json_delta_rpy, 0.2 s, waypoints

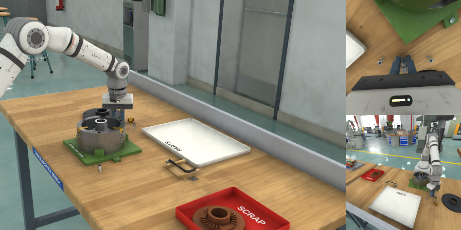R 651 217 16, 4 6 -100, -89 46 -1, 17. Camera 98 -1075 580, 49 80 -35, 86 -51 4

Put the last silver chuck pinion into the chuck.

{"arm": {"position": {"x": -1.4, "y": -1.5, "z": 21.7}, "grip": 0.00}}
